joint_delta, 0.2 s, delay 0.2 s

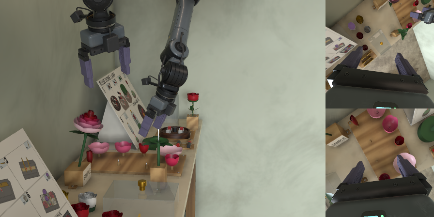R joints 55 56 -124 113 -9 -59 -48, 307 -291 142, 40 -13 -91, -31 -95 0, 94. L joints 75 47 -88 127 -70 -9 -60, 352 106 382, 0 -32 -95, -72 -66 23, 94. Torso joints 685. Base. Camera 65 1270 565, 12 -97 -22, -99 -13 0

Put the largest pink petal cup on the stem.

R389577504433703606316500 B500500500
